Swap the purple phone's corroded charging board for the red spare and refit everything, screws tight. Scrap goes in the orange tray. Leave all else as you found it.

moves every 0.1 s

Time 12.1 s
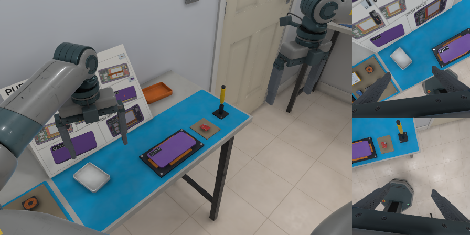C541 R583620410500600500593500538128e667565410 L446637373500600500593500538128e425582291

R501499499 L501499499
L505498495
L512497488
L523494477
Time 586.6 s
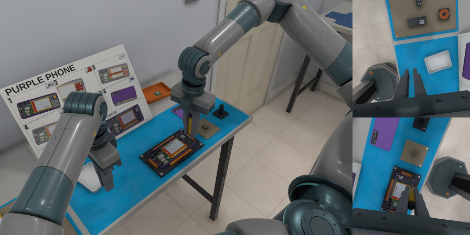C541 R510656407500600500588500452014e576564456 L452654355500600500431500573013e450601271

R501500500500427500500
R502499500500428500500
R501499500500428500500e495524509
R501499500500428500500
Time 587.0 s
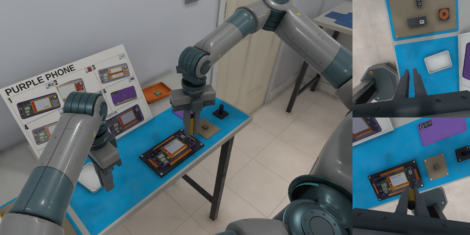C541 R510656407500600500593501537014e575572460 L452654355500600500431500573013e450601271

R501500500500427500500
R501500500501428500500e495521505
R501500500501428500500
R501500499501432500500
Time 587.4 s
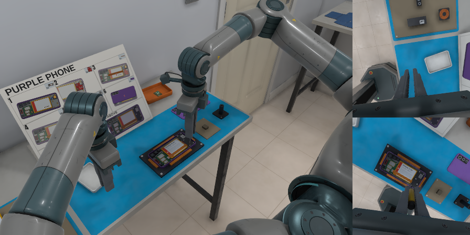C541 R510656407500600500531500595014e574579463 L452654354500600500431500573013e450602271

R501504499500452500500
R502507500500479500500
R502507501500516500500e499499499
R502506501500545500500e500490496
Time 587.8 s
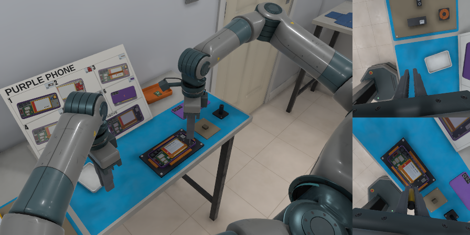C541 R510657406499600500514500599014e573583463 L452654354500600500431500573013e450602271

R502506501500563500500
R502506501500569499500
R502506500500571499500e499486493
R502506500500572499500e500483492
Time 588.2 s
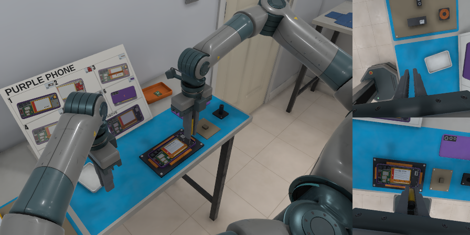C541 R510657407500600500581500558014e574577462 L452654354500600500431500573013e450602271

R503506500500573500500
R503506500500573500500
R503506500500574500500e500483490
R502506499500575500500e499481488
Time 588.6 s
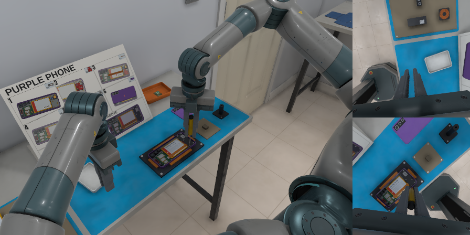C541 R510657407500600500597500475014e575570459 L452654354500600500431500573013e450602271

R502506499500575500500e499479486
R502506499500575500500e499479485
R502506499499575500500e500478484
R502506499499575500500
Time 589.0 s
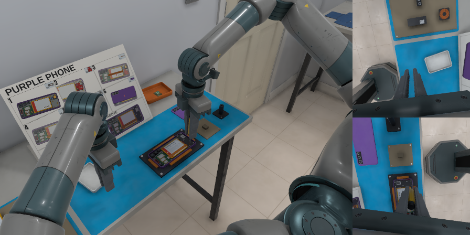C541 R511657407500600500541500409014e575561453 L452654354500600500431500573013e450602271

R501506499500576501500
R501506499500576501500
R501506499500575500500e497475474
R501506499500575500500
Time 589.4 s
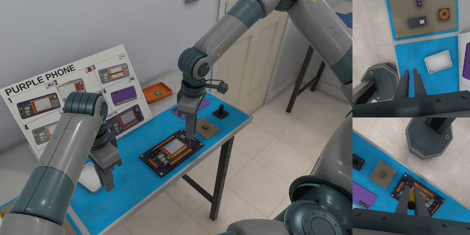C541 R511657406500600500454500411014e576552446 L452654354500600500431500573013e450602271

R501506499500575500500
R501506500501576501500
R501506500501575501500
R501506500500575500500
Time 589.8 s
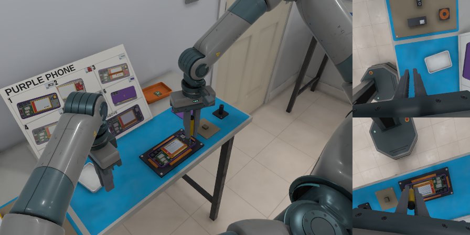C541 R511657406500600500402500480014e575542435 L452654354500600500431500573013e450602271

R501506500500575500500
R501506500500575500500
R501506500501558500500
R501505501501534500500
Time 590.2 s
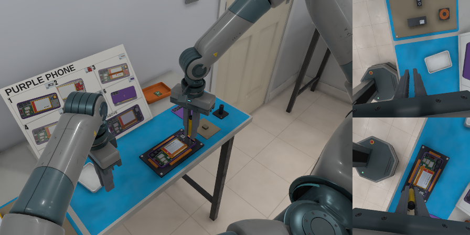C541 R510657406500600500417500556014e574535422 L452654354500600500431500573013e450602271

hold
hold
hold
R501501501500500500500
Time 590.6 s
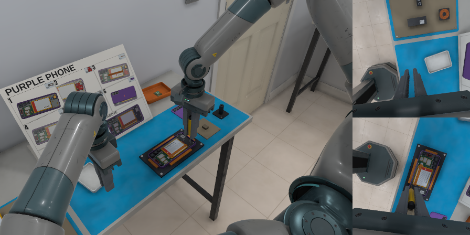C541 R510657406500600499420500560014e574534419 L452654354500600500431500573013e450602271

R501497500501495500500
R502496500501474500500
R502496500500451501500e503517539
R502497500499435500500e503526551
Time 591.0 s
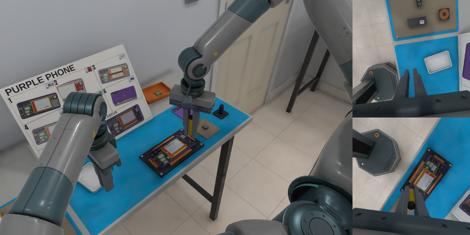C541 R510656406500600500404500527014e575536424 L452654354500600500431500573013e450602271

R502499502499429500500
R501500501500427500500
R501500500500427501500
R501499499500427501500
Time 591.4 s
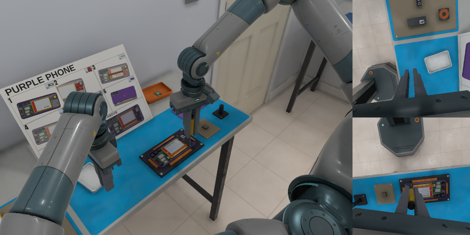C541 R510656406500600500418500443014e576546440 L452654355500600500431500573013e450602271

R502499500500427501500
R502499501500427500500
R502500501500427500500e497530524
R501500501500427500500
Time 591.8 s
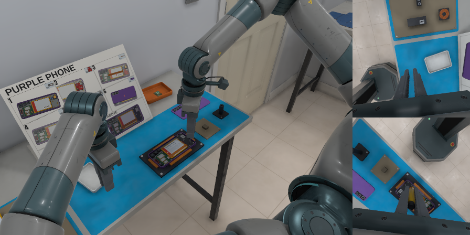C541 R511656407500600500493500400014e576556450 L452654355500600500431500573013e450602271

R501500500500426500500
R501500500500426500500e496528517
R501500500500427500500
R501499500500427500500
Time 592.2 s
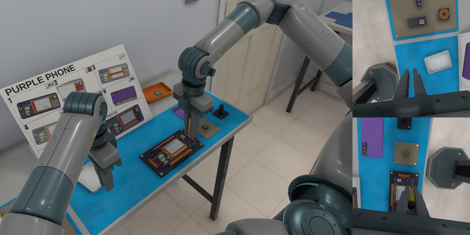C541 R510656407500600500573500432014e575565457 L452654355500600500431500573013e450601271

R501499500500427500500e496525511
R501499500500426500500
R501500500500427499500
R501500500500428500500e495523507
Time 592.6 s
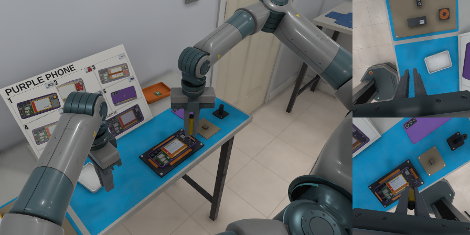C541 R510656407500600500599500514014e575574461 L452654354500600500431500573013e450602271

R501500500500429500500
R501499500500429500500
R502499499500430500500e495519504
R501499500501430500500
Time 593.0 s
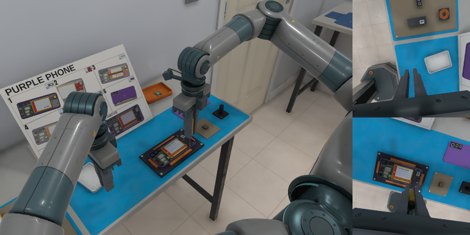C541 R510656407500600500555500584014e574581463 L452654355500600500431500573013e450602271

R501500500501431500500
R501503499500447500500
R502507499500470500500
R502507500500506500500e499502500
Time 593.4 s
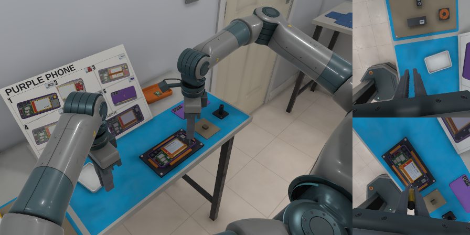C541 R510657406500600500501500600014e572586464 L452654355500600500431500573013e450602271

R502506500500537500500e500494498
R502506501500559500500e501490497
R502506501500568500500e501489496
R502506501500571500500e501488496
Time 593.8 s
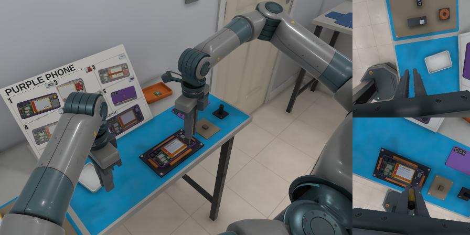C541 R510657406500600500562500578014e573582463 L452654354500600500431500573013e450602271

R502506500500572500500e501488496
R502506500500572500500e500486494
R502506500500572500500e500485493
R502506500500572500500e501484493
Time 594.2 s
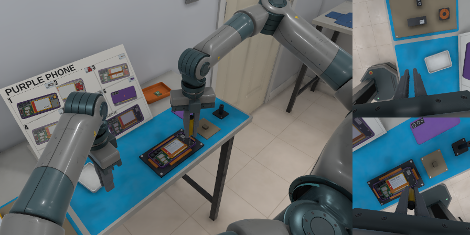C541 R510657407500600500600500504014e574576461 L452654354500600500431500573013e450602271

R502506500500573500500e501483492
R502506500500574500500e500483491
R502506500500575500500e500481489
R502506500500575500500e500480488
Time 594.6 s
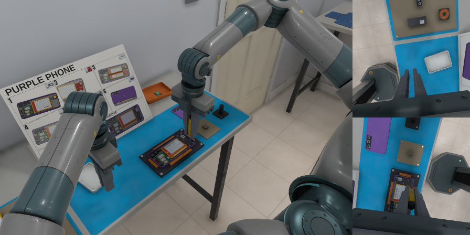C541 R510657407500600500567500425014e575569458 L452654354500600500431500573013e450602271

R502506499500575501500e500479486
R502506499500575501500e500478485
R501506499500575500500e499477482
R501506499500575500500
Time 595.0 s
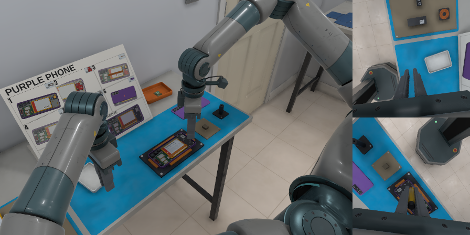C541 R511657406500600500484500401014e575560453 L452654354500600500431500573013e450602271

R501506499500575500500
R501506499500575501500
R501506500500576501500e497475473
R501506500500576500500e496474469
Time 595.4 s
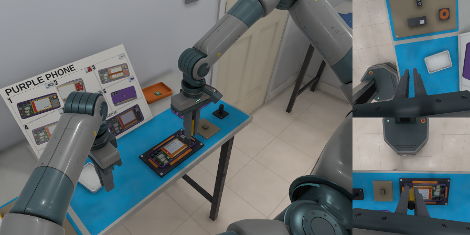C541 R510657406500600500413500451014e576551445 L452654354500600500431500573013e450602271

R501506500500575500500
R501506500501575500500
R501506500501575500500
R501506500501566500500
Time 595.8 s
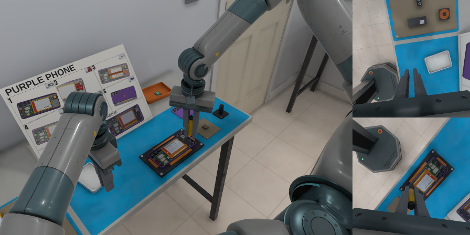C541 R510657406500600500407500537014e575541432 L452654354500600500431500573013e450602271

R501506500500543500500
R501506500500521500500
hold
hold
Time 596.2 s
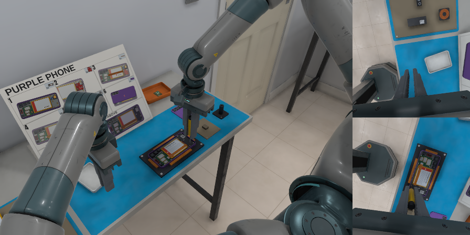C541 R510657406500600500420500560014e574538426 L452654354500600500431500573013e450602271

hold
R502501500500500501500
R502497500500495500500
R502496500500474500500
R502496500500451500500
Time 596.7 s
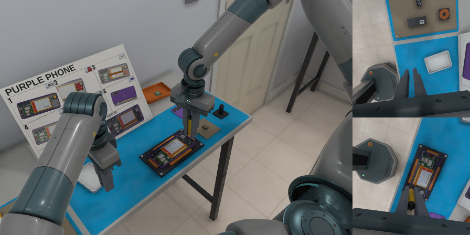C541 R510657406501600500415500553014e575538427 L451654354500600500431500573013e450602271

R502497500500435500500
R502499501500429500500
R501500501500427500500
R501500501499427500500
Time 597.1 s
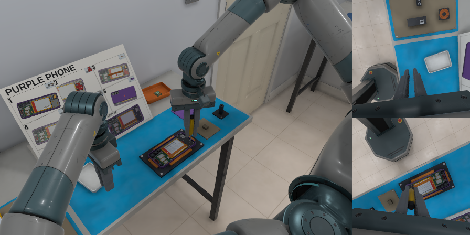C541 R510656406500600501404501473014e576546440 L452654355500600500431500573013e450601271

R501499500499427500500
R501499500499427500500e498530527
R502500500500426500500
R502500500500426500500
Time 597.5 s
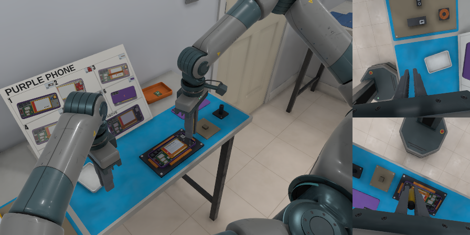C541 R510656406500600500460500408014e576556450 L452654355500600500431500573013e450601271

R502500500500426500500
R501499500500427500500e498528518
R501499501499427500500
R501500500500427500500e497525513
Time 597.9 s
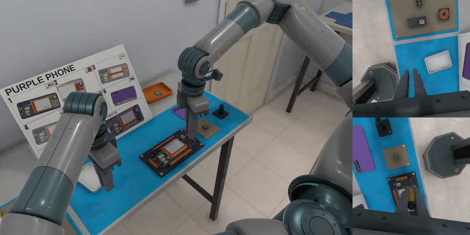C541 R510656406500600500547500412014e575566457 L452654355500600500431500573013e450602271

R501500500500427500500
R501500500500427500500
R501499500500427500500e496523508
R501500500500428500500
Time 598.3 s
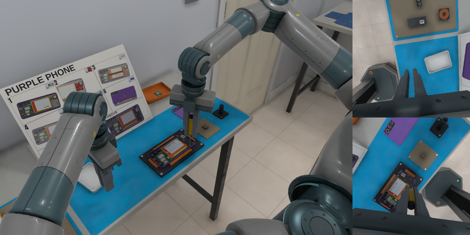C541 R510656407500600500598500480014e574574461 L452654355500600500431500573013e450602271

R501499500500429500500
R501500500500430500500e496519505
R501499500500430500500
R501499500500430500500
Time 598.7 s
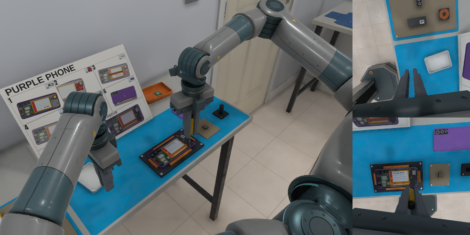C541 R510656407500600500579500561014e574581463 L452654355500600500431500573013e450602271

R502500499501430500500
R501500499501431500500e495516502
R501502499500445500500
R501505500500468500500
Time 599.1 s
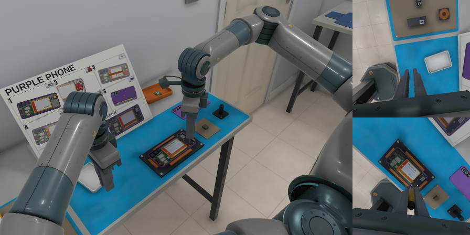C541 R510657406500600500510500599014e573586464 L452654355500600500431500573013e450601271

R502507500500502500500
R502505501501535500500
R502505501500557500500e500492497
R502505501500568500500e501488496
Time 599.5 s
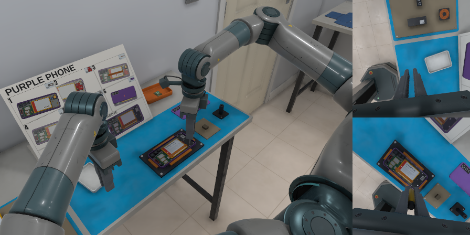C541 R510657406500600500534500594014e573586464 L452654354500600500431500573013e450601271

R502505501500571500500e501487496
R502505501500572500500e501486495
R502505500500571500500e500485494
R502505500500571500500e500486494
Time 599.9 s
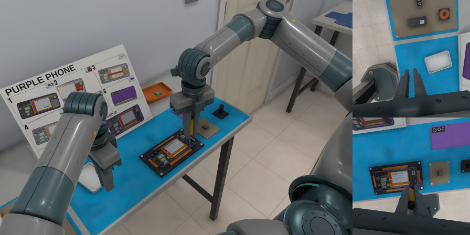C541 R510657407500600500593500537014e574579462 L452654354500600500431500573013e450602271

R502505500500572500500e500486494
R502505500500572500500e500485493
R502505500500572500500e500484492
R502505500500573500500e501482491
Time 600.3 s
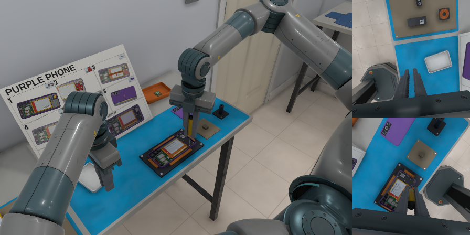C541 R510657407500600500589500455014e574573460 L452654355500600500431500573013e450602271

R502505499500574500500e501481490
R502505499500575500500e500480488
R502505499500575500500e500479487
R502505499500575501500e500479486
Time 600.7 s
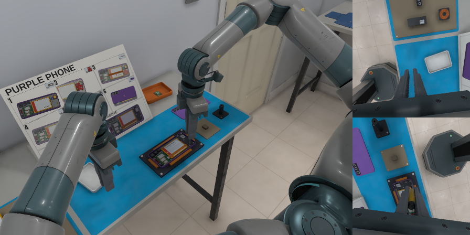C541 R510657407500600500521500402014e575565456 L452654354500600500431500573013e450602271

R502505499500575501500e500478484
R501505499500575501500e499477481
R501505499500575500500e498476478
R501505499500575500500e497476476
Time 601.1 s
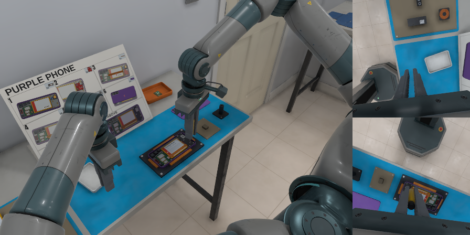C541 R511657406500600500437500422014e576556450 L452654354500600500431500573013e450602271

R501505499500575500500e497475473
R501505500500575501500e497475471
R501505500500576501500e496475468
R501505500500576500500e495476465
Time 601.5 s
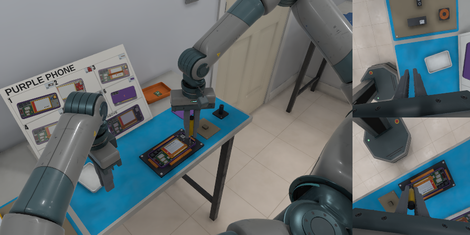C541 R510657406500600500400500501014e576546440 L452654354500600500431500573013e450602271

R501505500500570500500
R501505500501548500500
R501505500
hold
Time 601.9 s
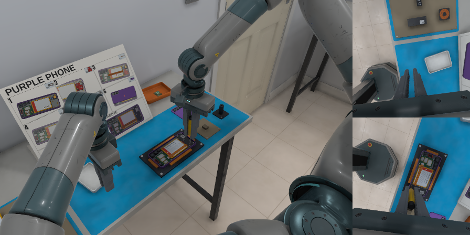C541 R510657406500600501419500559014e575540430 L452654354500600500431500573013e450602271

hold
hold
R501500500
R501497500500496500500
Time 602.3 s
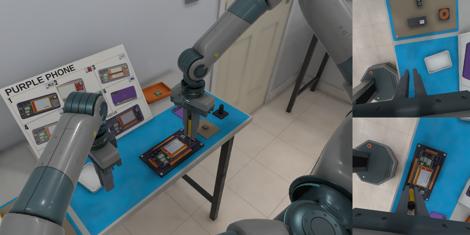C541 R510657406500600500420500560014e575540430 L452654354500600500431500573013e450602271

R501496500500475500500
R502496500499451500500
R502497501499434500500
R502499501499428500500
